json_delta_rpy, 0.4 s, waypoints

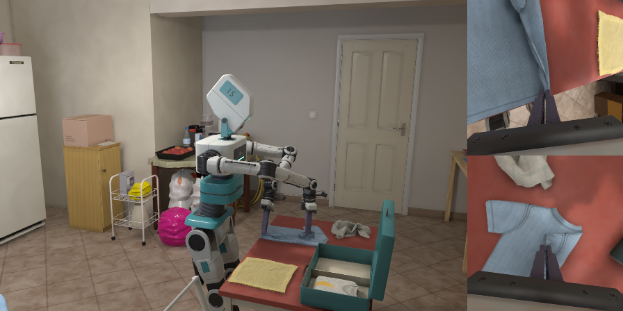R 531 -9 52, 1 0 -100, 42 -91 1, 5. L 302 -54 33, 0 -44 -90, -1 -90 44, 4. Base. Camera 860 -2086 895, -33 92 -21, 94 34 0

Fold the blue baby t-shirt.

{"right": {"position": {"x": -0.6, "y": 12.9, "z": -22.4}, "rotation": {"roll": -0.1, "pitch": 0.2, "yaw": 8.0}, "grip": 0.05}, "left": {"position": {"x": -0.7, "y": 4.6, "z": -5.1}, "rotation": {"roll": -3.6, "pitch": 0.1, "yaw": 0.0}, "grip": 0.05}, "base": {"forward": -0.1, "left": 0.0, "turn_left": 0.0}}
